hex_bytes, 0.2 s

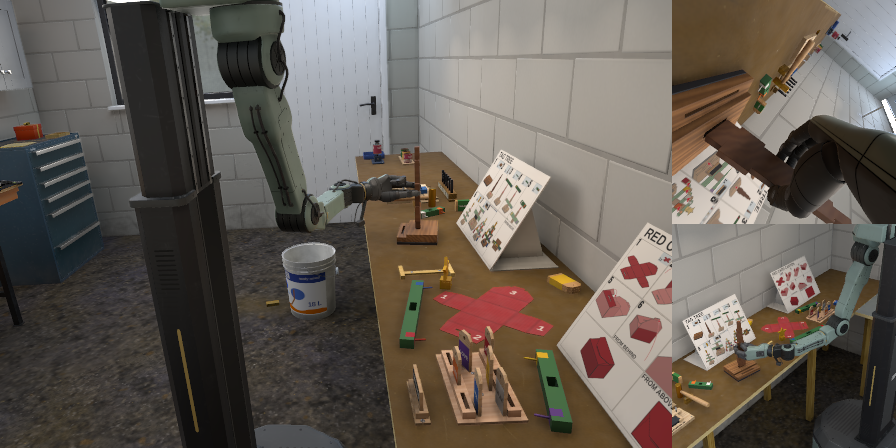R 240 436 1604, 98 -1 -21, 21 2 98, 35, tips 20 28 149, 31 82 150, 9 82 150, -14 52 67. Base. Camera 601, -2 32 95, 100 6 0

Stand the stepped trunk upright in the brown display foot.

8538018027FF80481CD43800800800800800800800800800800800800800800800
